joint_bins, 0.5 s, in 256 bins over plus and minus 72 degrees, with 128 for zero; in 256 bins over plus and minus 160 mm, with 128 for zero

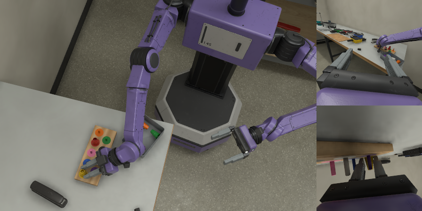R joints 96 4 32 39 -87 -69 123, 780 -318 39, 56 -67 -49, 77 64 0, 28. L joints 107 71 60 124 113 -14 -22, 550 125 176, 68 -73 -7, -73 -68 -5, 94. Torso joints 644. Camera 1102 -16 1530, -42 -9 -90, -35 93 7

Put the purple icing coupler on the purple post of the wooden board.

134 130 128 133 130 126 127 75 128 128 128 128 128 128 128 255 128
